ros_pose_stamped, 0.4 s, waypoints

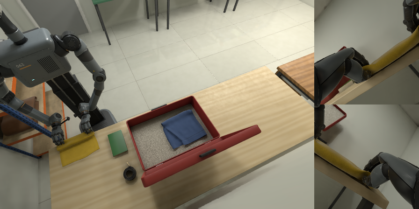R 322 -203 29, 78 -13 -61, 60 -10 79, 8, tips 17 37 122, 25 60 124, 6 62 124, -14 59 121. L 347 -9 24, 77 -12 -62, -61 11 -78, 7, tips 19 -39 122, 25 -62 125, 6 -63 124, -14 -59 122. Base. Camera 1069 229 1172, -46 26 -85, 54 84 -4
right_pose: {position: {x: 0.3221, y: -0.2033, z: 0.0291}, orientation: {x: 0.684, y: 0.580, z: 0.288, w: 0.336}}
right_gripper: {position: 0.0078}
right_thumb: {thumb_x: 0.0169, thumb_y: 0.0371, thumb_z: 0.1221}
right_index: {index_x: 0.0247, index_y: 0.0604, index_z: 0.1243}
right_middle: {middle_x: 0.0056, middle_y: 0.0624, middle_z: 0.1239}
right_ring: {ring_x: -0.0136, ring_y: 0.0591, ring_z: 0.1213}
left_pose: {position: {x: 0.3471, y: -0.0087, z: 0.0244}, orientation: {x: -0.581, y: 0.689, z: -0.329, w: 0.282}}
left_gripper: {position: 0.0070}
left_thumb: {thumb_x: 0.0190, thumb_y: -0.0389, thumb_z: 0.1219}
left_index: {index_x: 0.0248, index_y: -0.0616, index_z: 0.1248}
left_middle: {middle_x: 0.0056, middle_y: -0.0633, middle_z: 0.1243}
left_ring: {ring_x: -0.0136, ring_y: -0.0585, ring_z: 0.1219}
base: {forward: 0.0000, left: 0.0000, turn_left: 0.000}

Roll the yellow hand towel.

right_pose: {position: {x: 0.3280, y: -0.2051, z: 0.0418}, orientation: {x: 0.713, y: 0.603, z: 0.233, w: 0.271}}
right_gripper: {position: 0.0000}
right_thumb: {thumb_x: 0.0189, thumb_y: 0.0563, thumb_z: 0.1141}
right_index: {index_x: 0.0237, index_y: 0.0473, index_z: 0.1203}
right_middle: {middle_x: 0.0056, middle_y: 0.0577, middle_z: 0.1219}
right_ring: {ring_x: -0.0136, ring_y: 0.0571, ring_z: 0.1213}
left_pose: {position: {x: 0.3542, y: -0.0095, z: 0.0360}, orientation: {x: -0.608, y: 0.713, z: -0.266, w: 0.227}}
left_gripper: {position: 0.0000}
left_thumb: {thumb_x: 0.0198, thumb_y: -0.0593, thumb_z: 0.1132}
left_index: {index_x: 0.0237, index_y: -0.0449, index_z: 0.1188}
left_middle: {middle_x: 0.0056, middle_y: -0.0545, middle_z: 0.1214}
left_ring: {ring_x: -0.0136, ring_y: -0.0551, ring_z: 0.1207}
base: {forward: -0.0001, left: 0.0000, turn_left: -0.001}
